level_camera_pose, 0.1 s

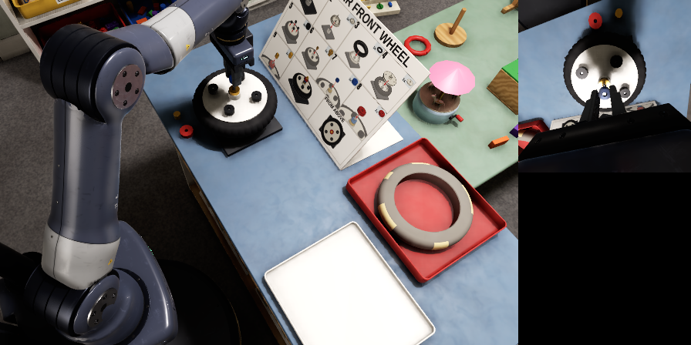R -57 691 622, -1 100 -1, -52 0 86, 21. Base. Camera 843, 0 88 47, 100 0 0
R486673405499600499448500586021 B500500500

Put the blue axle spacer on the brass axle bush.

R486674405499600499448500586000
